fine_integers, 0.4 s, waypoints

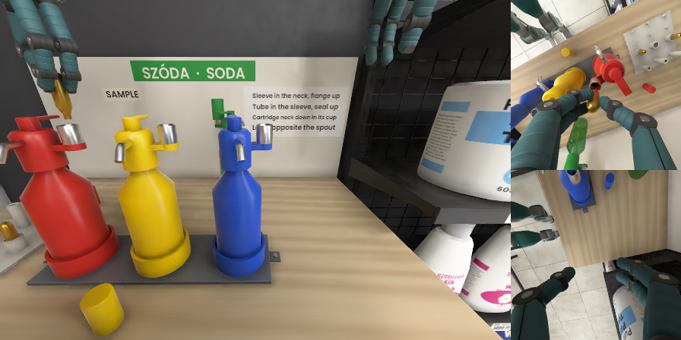R 497 -194 366, 0 1 -100, 98 -18 0, 59, tips 0 -39 145, 12 38 147, -12 37 147. L 491 283 323, -1 0 -100, 48 88 0, 8, tips 0 12 145, 12 -11 145, -12 -15 146. Base. Camera 200 -1 302, 93 -1 -37, -1 -100 0
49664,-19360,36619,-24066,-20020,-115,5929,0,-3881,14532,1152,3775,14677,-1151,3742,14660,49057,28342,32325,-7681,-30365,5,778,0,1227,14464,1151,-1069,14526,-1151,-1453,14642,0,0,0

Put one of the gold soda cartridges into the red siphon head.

49677,-19358,36616,-24066,-20020,-112,5970,0,-3878,14538,1152,3725,14659,-1152,3776,14663,48965,28427,29652,-7666,-30379,13,0,0,578,14243,1152,-861,14494,-1152,-474,14259,-3,-3,0
